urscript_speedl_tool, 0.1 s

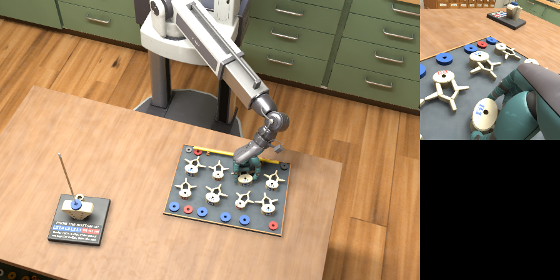R 162 1582 1016, 5 92 -39, -99 -1 -15, 29, tips 15 13 122, 15 79 123, 7 36 86, -8 32 78, -18 32 70. Base. Camera 1615, 2 80 60, 100 -3 0

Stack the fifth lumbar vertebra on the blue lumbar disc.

speedl(in_tool([0.000, 0.000, 0.000, 0.00, 0.00, 0.00]), a=5)
rq_move(178)
set_thumb([0.000, 0.014, 0.001])
set_index([0.000, 0.013, 0.001])
set_middle([0.000, 0.002, -0.010])
set_ring([0.000, 0.000, 0.000])
set_little([0.000, 0.000, 0.000])
set_base([0.000, 0.000, 0.00])
